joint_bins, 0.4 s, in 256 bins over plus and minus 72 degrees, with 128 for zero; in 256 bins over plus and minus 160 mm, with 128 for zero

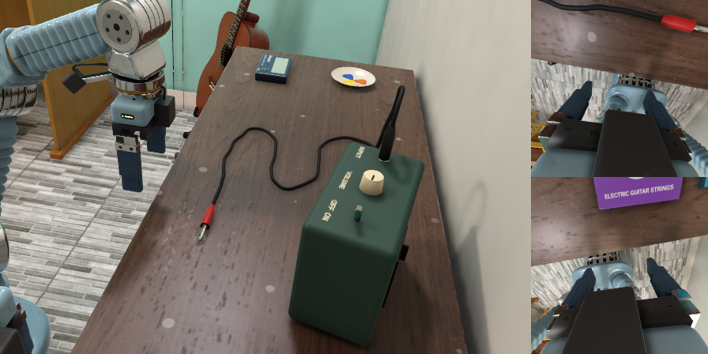R joints -45 14 -29 58 -14 115 12, 424 -203 39, 0 0 -100, 0 -100 0, 94. L joints -34 13 -13 59 -18 115 15, 425 203 38, 0 0 -100, 0 -100 0, 94. Torso joints 130. Camera 670 -406 494, -8 80 -59, 98 15 8

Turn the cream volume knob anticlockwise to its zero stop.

128 128 128 129 128 128 128 255 127 128 127 129 128 128 128 255 135
